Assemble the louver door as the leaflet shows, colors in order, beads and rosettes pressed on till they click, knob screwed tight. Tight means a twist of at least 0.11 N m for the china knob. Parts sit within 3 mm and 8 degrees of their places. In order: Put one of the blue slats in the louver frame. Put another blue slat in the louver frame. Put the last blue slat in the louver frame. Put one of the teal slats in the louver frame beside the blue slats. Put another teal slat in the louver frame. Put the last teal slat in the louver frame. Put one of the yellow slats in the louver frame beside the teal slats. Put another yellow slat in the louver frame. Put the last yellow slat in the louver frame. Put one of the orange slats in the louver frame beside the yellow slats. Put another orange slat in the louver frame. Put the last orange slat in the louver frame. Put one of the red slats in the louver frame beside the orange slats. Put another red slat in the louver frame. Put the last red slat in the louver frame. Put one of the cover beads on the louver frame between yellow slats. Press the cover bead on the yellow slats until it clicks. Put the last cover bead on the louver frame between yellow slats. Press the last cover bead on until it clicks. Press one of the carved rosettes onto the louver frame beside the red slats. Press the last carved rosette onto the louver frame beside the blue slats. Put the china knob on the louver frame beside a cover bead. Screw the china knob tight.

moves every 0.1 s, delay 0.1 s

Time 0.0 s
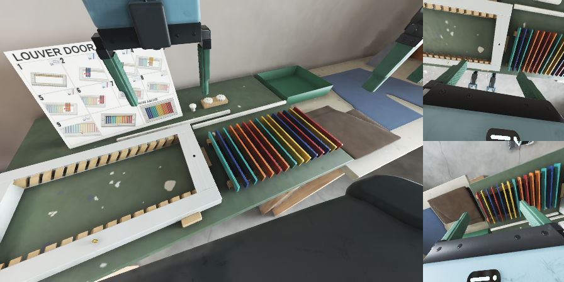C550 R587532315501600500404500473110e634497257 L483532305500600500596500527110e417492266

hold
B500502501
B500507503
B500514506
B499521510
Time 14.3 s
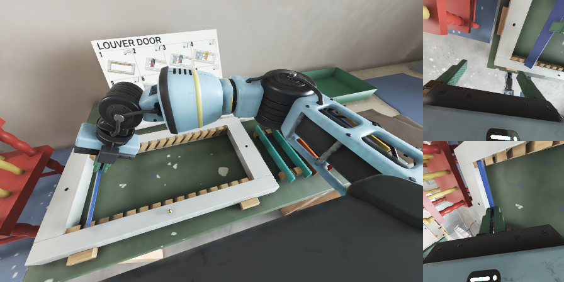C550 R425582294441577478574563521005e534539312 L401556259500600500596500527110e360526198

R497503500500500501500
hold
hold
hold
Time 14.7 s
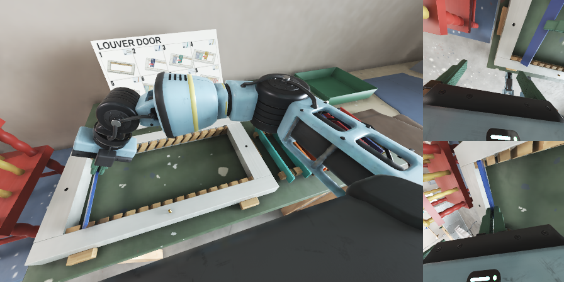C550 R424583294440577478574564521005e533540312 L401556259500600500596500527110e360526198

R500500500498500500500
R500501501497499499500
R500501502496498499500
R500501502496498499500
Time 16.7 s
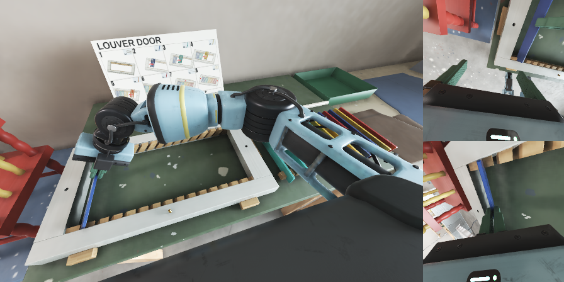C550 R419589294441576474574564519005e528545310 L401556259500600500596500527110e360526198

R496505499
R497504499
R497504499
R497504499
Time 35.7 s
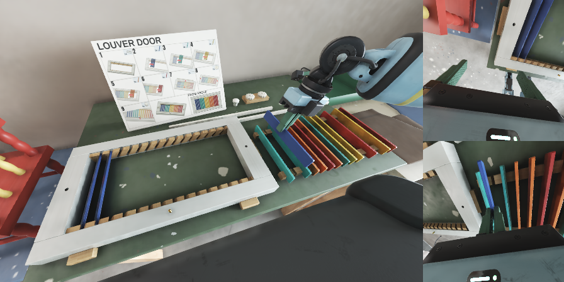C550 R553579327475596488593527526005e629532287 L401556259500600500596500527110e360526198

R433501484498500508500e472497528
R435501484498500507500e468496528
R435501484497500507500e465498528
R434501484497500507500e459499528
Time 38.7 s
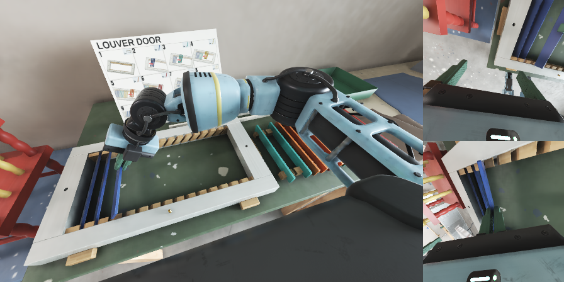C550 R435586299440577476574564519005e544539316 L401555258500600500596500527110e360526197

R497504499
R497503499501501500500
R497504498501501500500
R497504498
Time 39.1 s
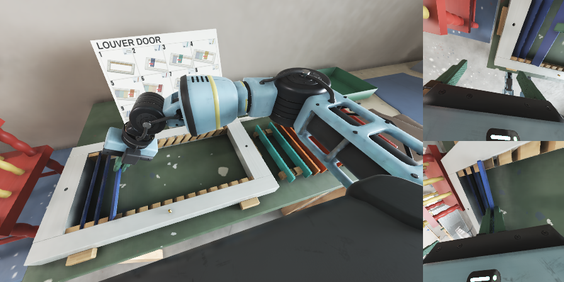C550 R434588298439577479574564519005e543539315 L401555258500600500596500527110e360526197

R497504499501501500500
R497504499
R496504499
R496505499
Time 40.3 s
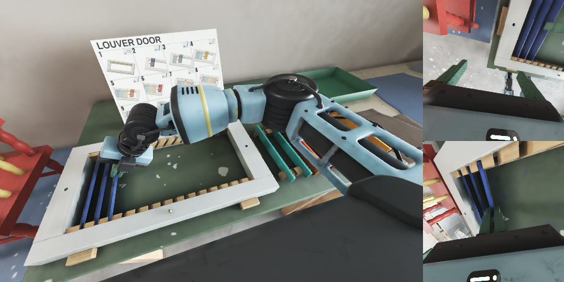C550 R430594297439577481575564519005e539541314 L401555258500600500596500527110e360526197

hold
R500500500500500500511
hold
hold
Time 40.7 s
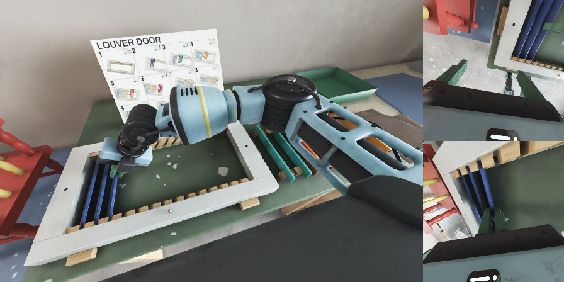C550 R429594297439577481575564519016e539541314 L401555258500600500596500527110e360526197

hold
hold
R506492502
R515482505
R531477509500500498500
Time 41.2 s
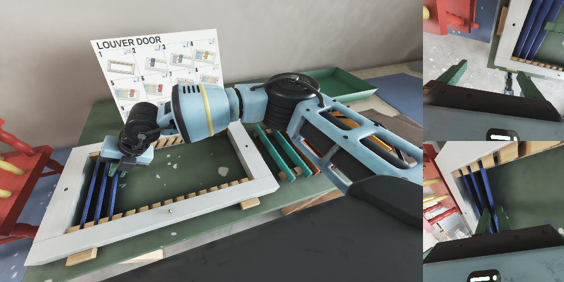C550 R433590298439577481575564519016e542539315 L401556258500600500596500527110e360526197

R547479512501500495500
R557486514502499492500e544478506
R563494514503499490500e545479503
R565498514503500489500e548485501
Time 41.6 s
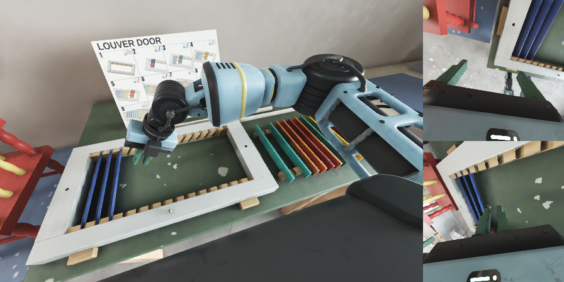C550 R452585303446582483580557521016e556534318 L401556259500600500596500527110e360527198

R566499514503500488500e547488498
R567497515503499487500e547486494
R566496515503500488500
R567500514503500488500
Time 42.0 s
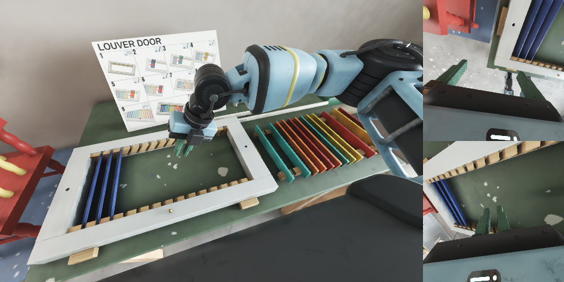C550 R485584310462592488589540524016e582527316 L401557259500600500596500527110e360527197

R567500514503499487500
R567497515503499487500
R567497515503500488500
R567497514503500488500e539495479
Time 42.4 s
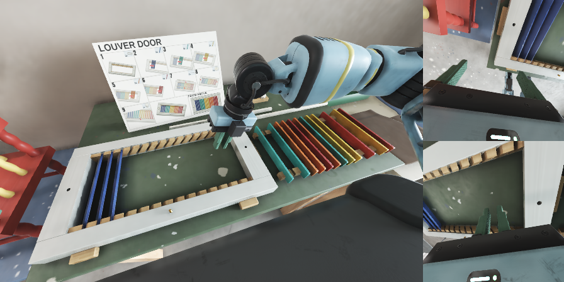C550 R510583316477597492593524526016e596525311 L401557259500600500596500527110e360527197

R568497515503500488500e537496477
R564497514503500488500e534498477
R559497513503500489500e530500478
R545504510502500491500e521503484
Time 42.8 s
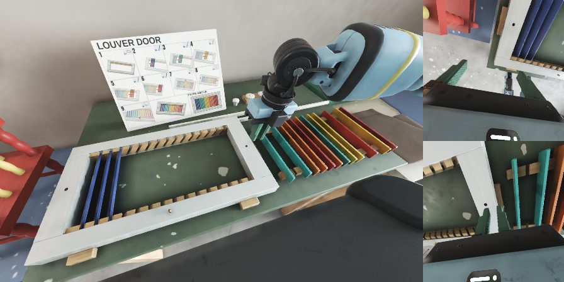C550 R542580322495600497596506527016e617523298 L401556259500600500596500527110e360526197

R526512506501500495500
R512511503
hold
R501500500500500499500
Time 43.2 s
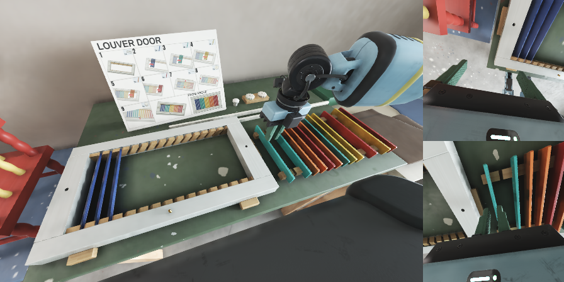C550 R549584323499600498596502527016e620525295 L401556259500600500596500527110e360526197

R500500500
hold
R500508500
R501518499500500499500
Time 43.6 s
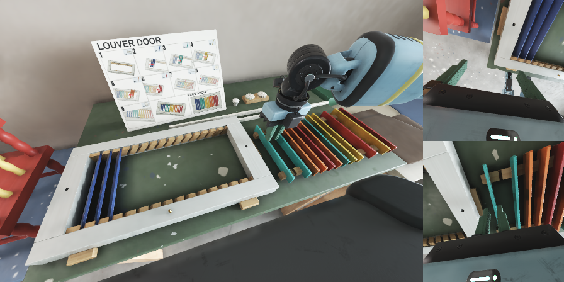C550 R549585323500600498596501527016e620525296 L401556259500600500596500527110e360526198

R502522499
R502520499500499500484
R501513499
hold
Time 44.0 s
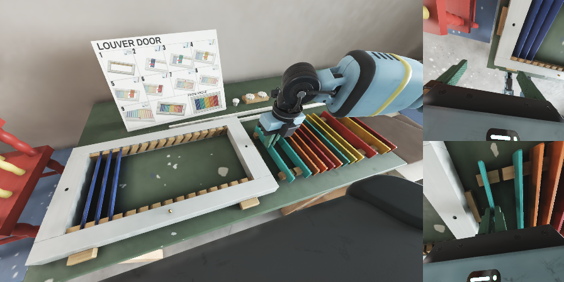C550 R549592323501600498596500527005e620528296 L401556259500600500596500527110e360526198

hold
hold
R500495500
R500484499
R494470498500500501500
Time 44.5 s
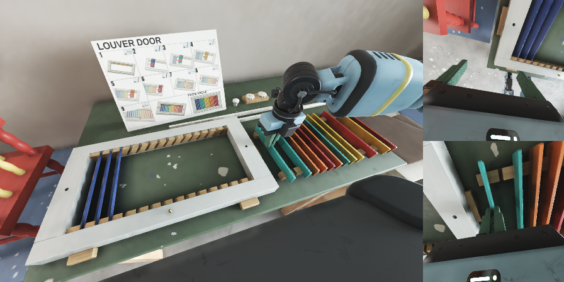C550 R549589323500600498596500527005e620527296 L401556259500600500596500527110e360526197

R485463496499501502500e492484504
R466473493497500506500e482485512
R446490490496500510500e472491520
R437501488496500511500e468497523
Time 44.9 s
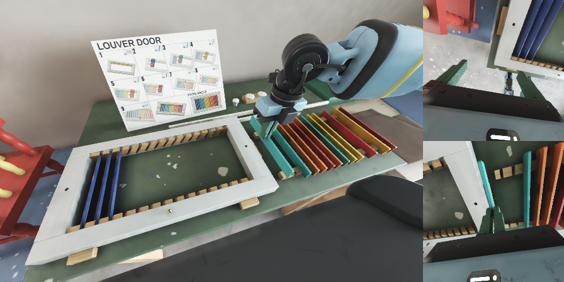C550 R539578321494600495596507527005e616522298 L401556259500600500596500527110e360526198

R436502487496500512500e465500522
R436502486495499513500e466503520
R435501486496499513500e463504519
R435502486496500513500e462506517
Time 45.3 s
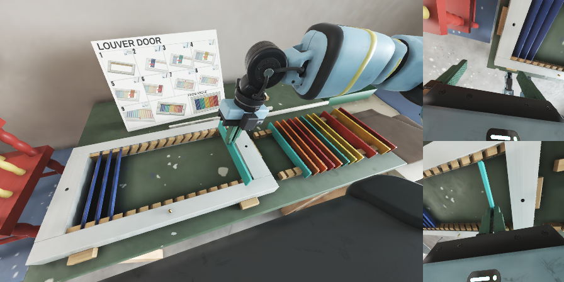C550 R507580314475596488592528526005e596522310 L401556259500600500596500527110e360526198

R436502487495500513500
R436501487495500513500
R436500487496500513500
R436501487496500512500
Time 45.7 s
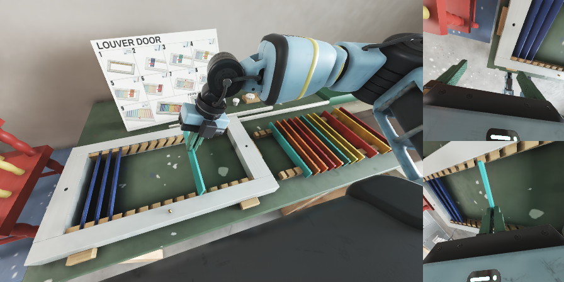C550 R479579308458589481586546524005e578527316 L401555258500600500596500527110e360526197

R436501487496500512500e456513506
R439502488496500512500e458514503
R444503489497500511500e461515500
R458506491498500508500e471513499
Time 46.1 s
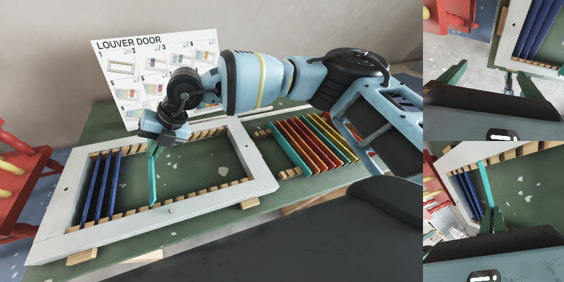C550 R455580304446580476578559521005e564531318 L401556259500600500596500527110e360526198

R474511493499501505500
R488509497
R496502500
hold
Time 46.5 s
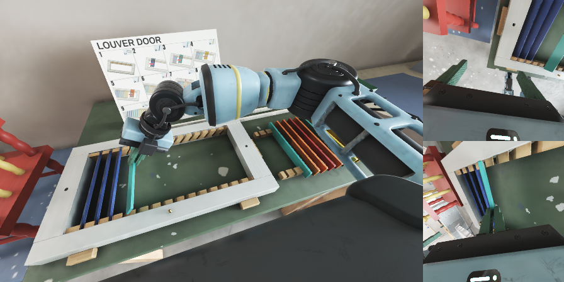C550 R445583301440577476574564519005e554535318 L401556259500600500596500527110e360526197

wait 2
R500501501
R498503501
R497504500
R497504499
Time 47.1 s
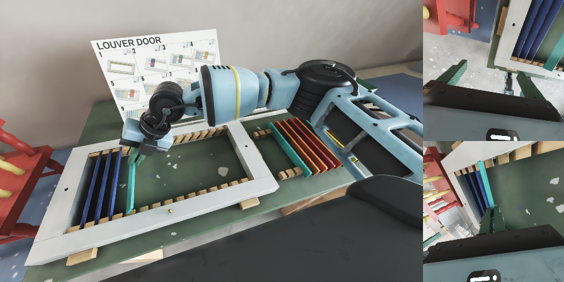C550 R445584301440577476574564519005e554536318 L401556259500600500596500527110e360526198

R497504499
R496504500
R496504501
R497504500501501500500
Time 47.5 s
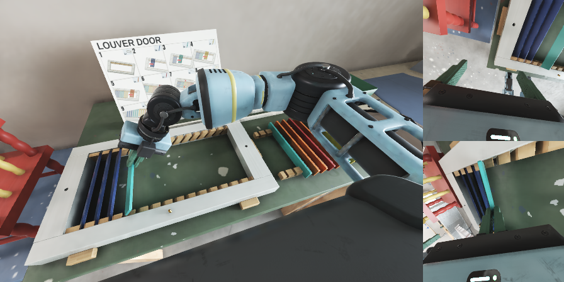C550 R443586301441577476574564519005e552537317 L401556258500600500596500527110e360526197

R497504499502501501500
R497504499502501501500
R497505499502502501500
R497505499
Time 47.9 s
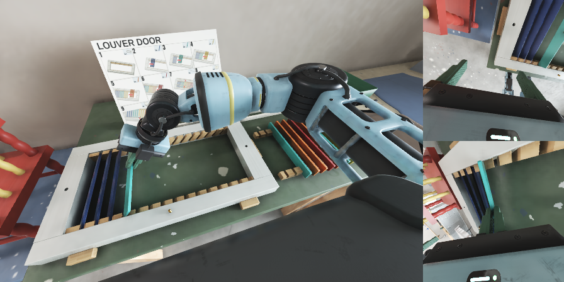C550 R442588301439577478574564519005e551537317 L401556259500600500596500527110e360526197

R497504499
R497504499501500500500
R496504499
R496505499
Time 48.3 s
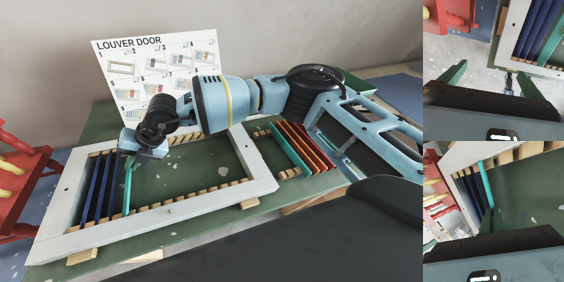C550 R440590300439577480574564519005e549538317 L401556259500600500596500527110e360526197

R497505499
R497504499
R497504499
R496504499
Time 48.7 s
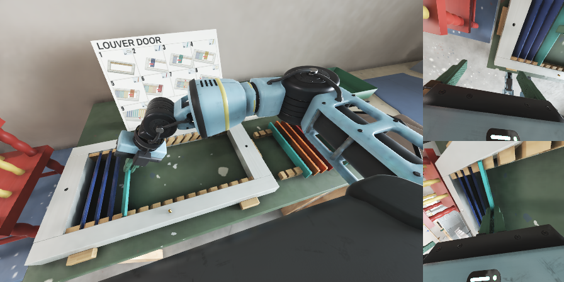C550 R439592300439577480574564519005e548539317 L401556259500600500596500527110e360526197

R496505499
R497505499
R497504499
R498503499
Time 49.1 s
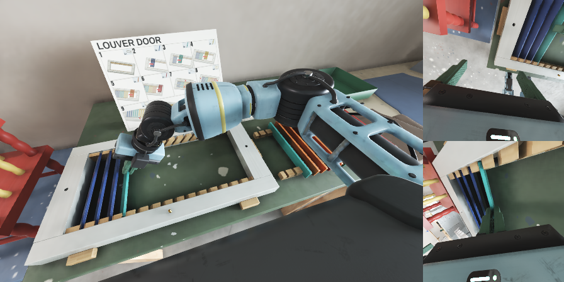C550 R437593299439576480574564519005e546540316 L401556259500600500596500527110e360526198

hold
hold
R500500500
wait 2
R499500500
R499500500500500500511
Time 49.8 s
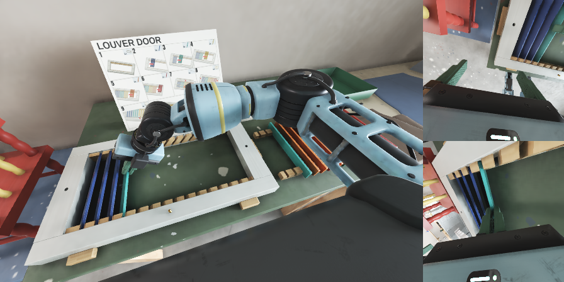C550 R437593299439577480574564519005e546540316 L401556259500600500596500527110e360526197

hold
hold
hold
R502499500
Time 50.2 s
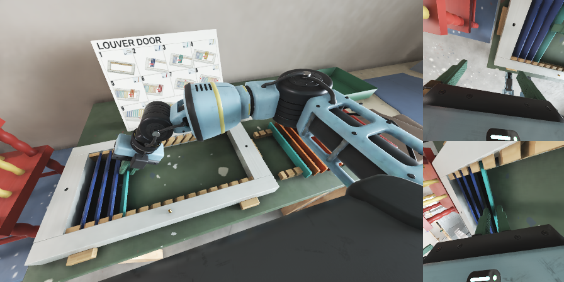C550 R437593299439577480574564519016e546540316 L401556259500600500596500527110e360526197

R508492502
R516484505500500499500
R530480508501500497500
R544479511501500496500
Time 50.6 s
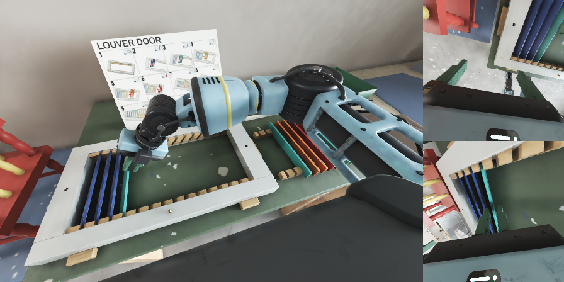C550 R444588301440578481576563520016e553536317 L401556258500600500596500527110e360526197

R555486513502500493500
R560495514502499490500
R562499514502499489500e545486497
R563499514503500489500e545486494
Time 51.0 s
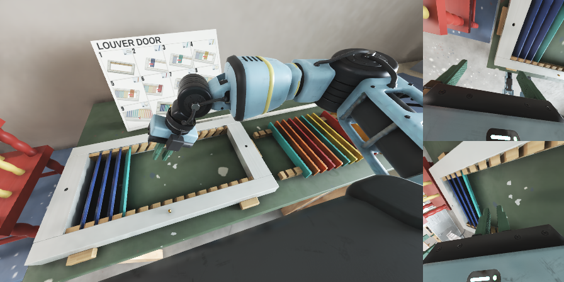C550 R466584306449584483581554522016e568531318 L401556258500600500596500527110e360526197

R563498513503500489500e544489491
R564498514503500489500e545489488
R563499514503500489500e543490485
R564499514502500489500e543494483
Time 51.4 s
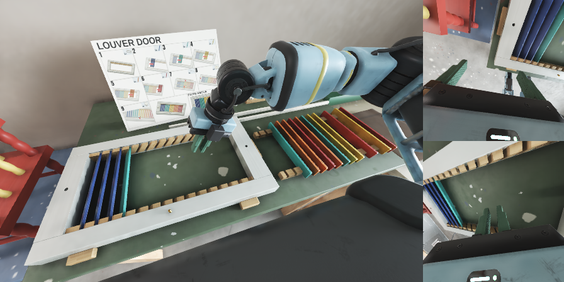C550 R494583312462592488589539524016e588526314 L401556259500600500596500527110e360526198

R564498514502500489500e539497482
R564499514503499489500e537498480
R563498514503499489500e536497478
R564498514503500489500e533500477
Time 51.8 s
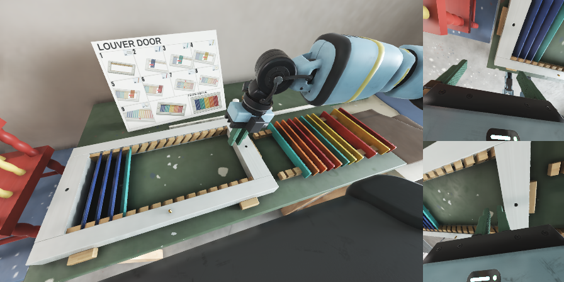C550 R525582319479597492594522526016e610524303 L401556258500600499596500527110e360526197

R563497514503500489500e532502476
R563498514503500489500e528502476
R560498514502500489500e525502477
R554499512502500490500
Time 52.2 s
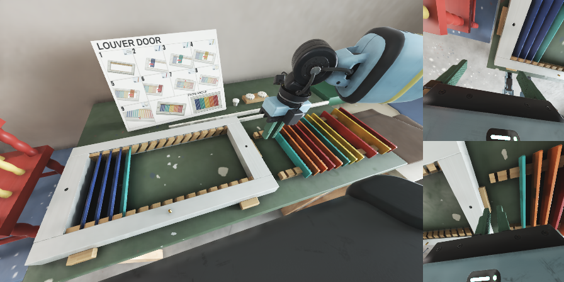C550 R549581324492600496596509527016e621525295 L401556258500600500596500527110e360526197

R538506509502500493500
R521512505501500496500
R509509502
R502503501
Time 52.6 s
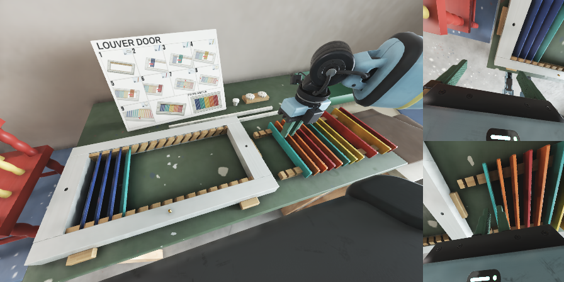C550 R563584327500600497596500527016e628527288 L401556258500600500596500527110e360526197

hold
hold
R500510500
R500519500
R500521500
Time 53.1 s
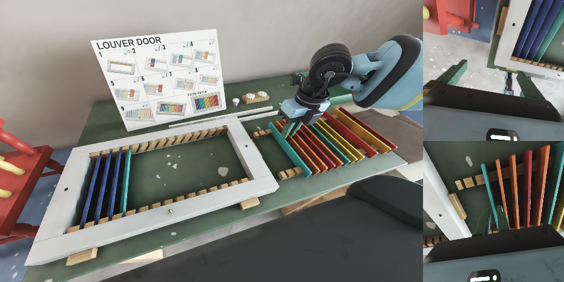C550 R563585327501600497596500527016e628528288 L401556258500600500596500527110e360526198

R499518499500500500484
R499511499
hold
hold
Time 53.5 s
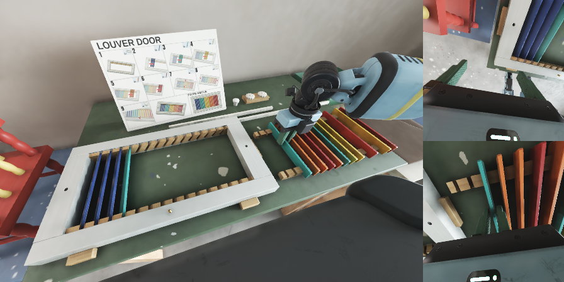C550 R563593326501600497596500527016e628530288 L401556258500600500596500527110e360526197

hold
hold
R500498500
R500489500
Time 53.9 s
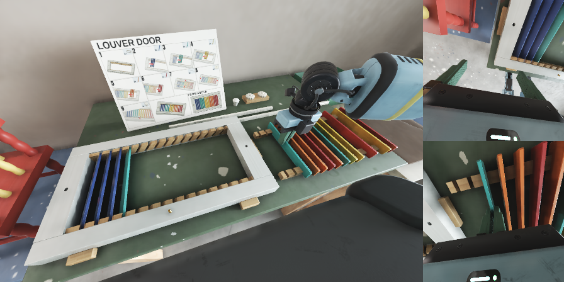C550 R563593326501600497596500527005e628530288 L401556258500600500596500527110e360526197

R499477500
R490467497499500502500e496486502
R477464495499500504500
R458478491497500507500
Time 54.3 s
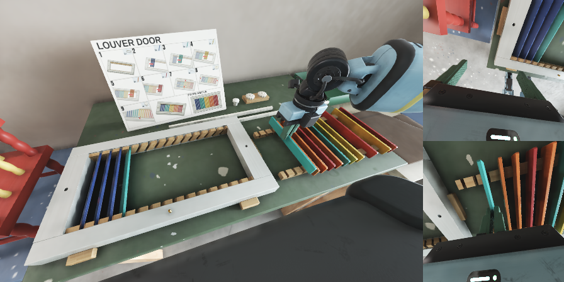C550 R560582326499600497596502527005e626525290 L401556258500600500596500527110e360526197

R441495488496500510500
R434502486495500511500
R432502485495499512500e467495526
R432502486496500513500
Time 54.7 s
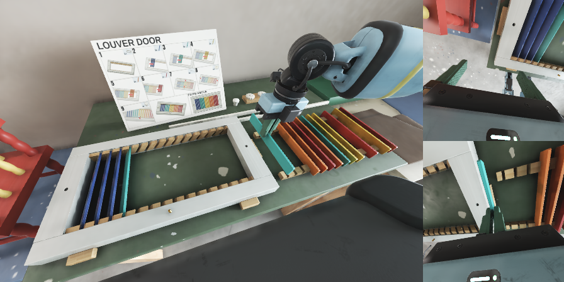C550 R534579321485598491595517527005e613523301 L401556258500600499596500527110e360526197

R432502486496500513500 L500500500
R433502486496500513500
R433502486496500513500e459505520
R433502486495500513500e458505518
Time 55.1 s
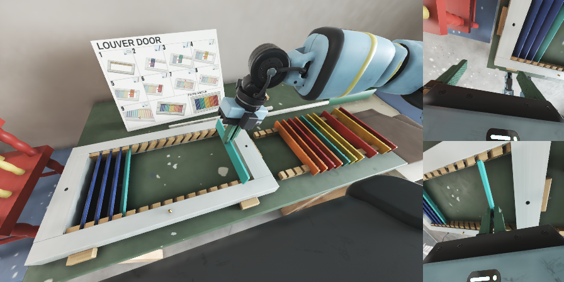C550 R505579315467593485590536525005e596524311 L401556259500600500596500527110e360526198

R433502486495500512500
R433501486496500512500
R434501486496500513500
R437502487496500512500
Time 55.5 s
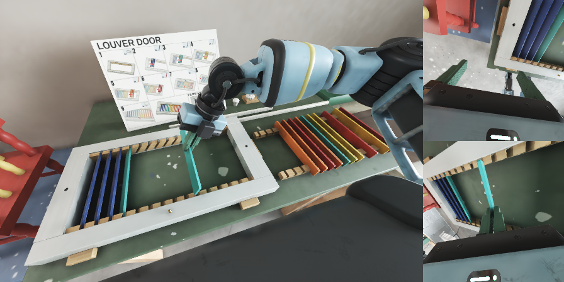C550 R476580308452585479582552522005e576529317 L401556259500600500596500527110e360526198

R442503488497500511500e459511504
R458507490498500507500e469510502
R474511493499500504500e480508500
R489509497e491506500
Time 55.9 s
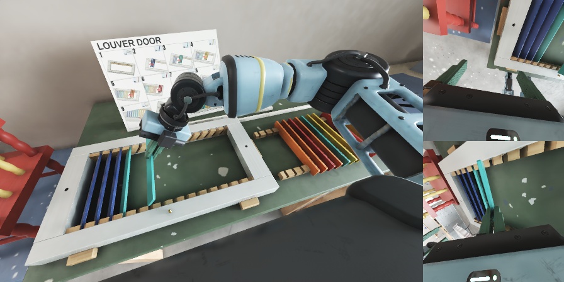C550 R454582303442577475575563519005e562533318 L401555258500600499596500527110e360525197

hold
hold
R500498501
hold
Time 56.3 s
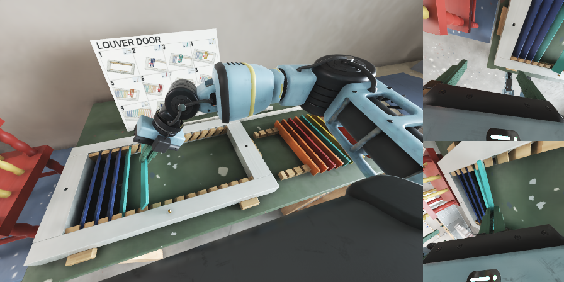C550 R452583303441576475574564519005e561534318 L401555259500600500596500527110e360526198

hold
R499501500
R498502499
R497503499
R497504499
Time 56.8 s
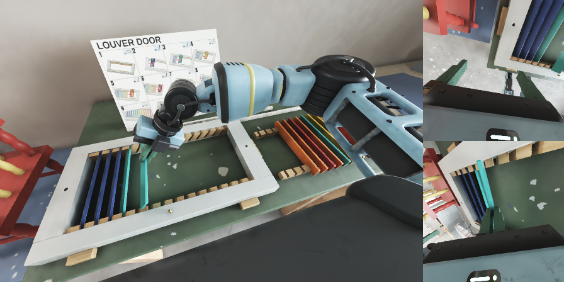C550 R452584303441577475574564519005e560534318 L401556259500600500596500527110e360526198

R497504499
R497504499
R496504500501501500500
R496504501
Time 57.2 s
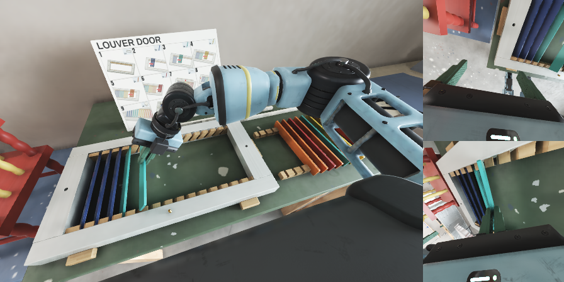C550 R450586303441577475574564519005e559535318 L401556259500600500596500527110e360526198

R497504500502501501500
R497504499502502501500
R497504499502502501500
R497504498
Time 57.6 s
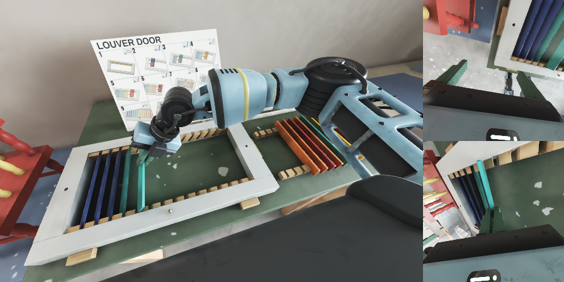C550 R449587303440577478574564519005e558535318 L401556259500600500596500527110e360526198

R497504498501501500500
R497505499
R496504499
R496504499
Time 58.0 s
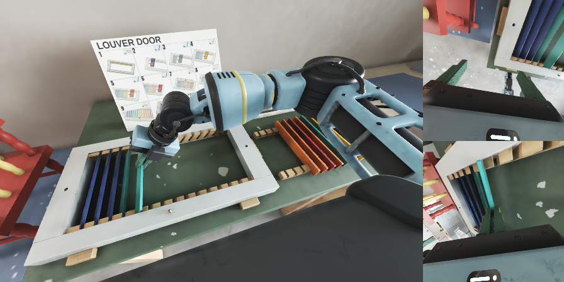C550 R448589302439577481574564519005e556535318 L401556259500600500596500527110e360526198

R497504499
R497505499
R497505499
R496504499
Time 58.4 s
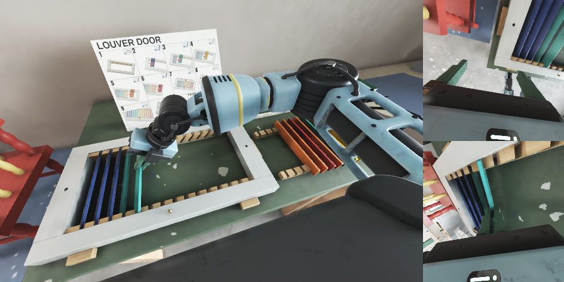C550 R446591301439577480574564519005e555536318 L401556259500600500596500527110e360526198

R496504499
R497504499
R497504499
R497504500
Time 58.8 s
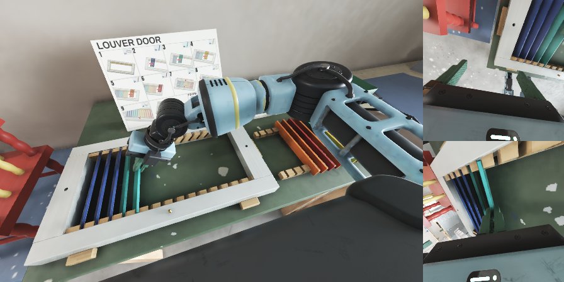C550 R445593301439577481574564519005e553537317 L401556259500600500596500527110e360526198

R499502500
hold
hold
R500500500500500500511
